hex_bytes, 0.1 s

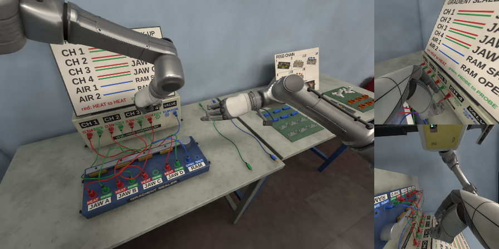R 74 352 435, -72 57 39, -65 -35 -67, 15, tips 15 29 134, 16 73 135, 7 47 80, -11 43 71. L -139 358 519, 9 83 55, 98 -17 9, 14, tips 15 -29 134, 16 -72 135, 7 -47 80, -11 -43 71. Base. Head 0 41. Camera 586, 0 66 75, 100 0 0

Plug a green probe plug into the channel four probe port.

7B37D97DE82D8238B6DBB8008008008008008008008008008008008007DA7DC7B17AB7B6894DB6800800800800800800800800800800800800800800800800800
